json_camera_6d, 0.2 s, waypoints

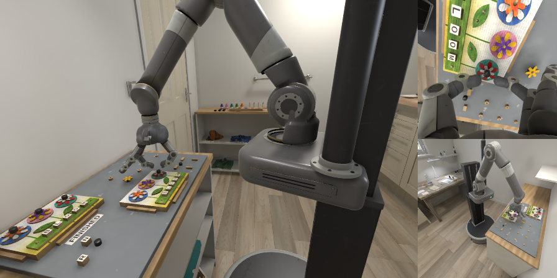R -198 107 737, 5 94 33, -100 6 -2, 24, tips 0 -24 158, 30 122 160, 0 23 160, -30 120 161. Base. Camera 401, -5 -95 -32
{"arm": {"position": [-0.198, 0.107, 0.737], "rotation": [0.040, 0.324, -0.945, -0.998, 0.060, -0.022], "gripper": 0.024, "thumb": [0.000, -0.024, 0.158], "index": [0.030, 0.122, 0.160], "middle": [0.000, 0.023, 0.160], "ring": [-0.030, 0.120, 0.161]}, "base": [0.000, 0.000, 0.000]}

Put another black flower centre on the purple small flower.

{"arm": {"position": [-0.198, 0.105, 0.737], "rotation": [0.040, 0.323, -0.945, -0.998, 0.062, -0.021], "gripper": 0.023, "thumb": [0.000, -0.024, 0.159], "index": [0.030, 0.125, 0.157], "middle": [0.000, 0.022, 0.160], "ring": [-0.030, 0.124, 0.158]}, "base": [0.000, 0.000, 0.000]}
